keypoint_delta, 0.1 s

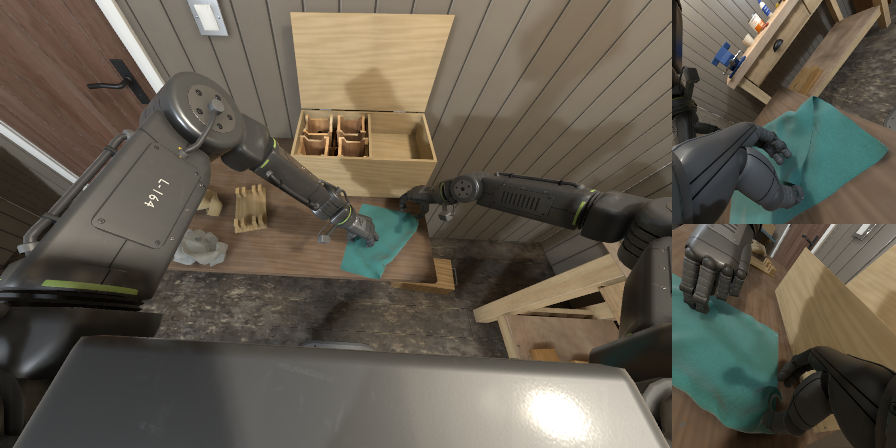R 234 571 408, -1 100 0, -75 0 66, 38, tips 13 14 104, 20 64 105, 5 65 105, -8 34 55, -18 33 50. L 72 592 314, 2 99 11, -98 0 19, 34, tips 12 -16 104, 20 -63 106, 5 -63 105, -8 -34 55, -18 -33 50. Base. Head 3 57. Camera 612, 0 84 54, 100 0 0

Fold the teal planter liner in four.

R499514502496499503503499497t500499500i500501500m500500500r500500500l500500499 L501506502495501499504501497t500499500i500500500m500500500r500500500l500500499 B500500500
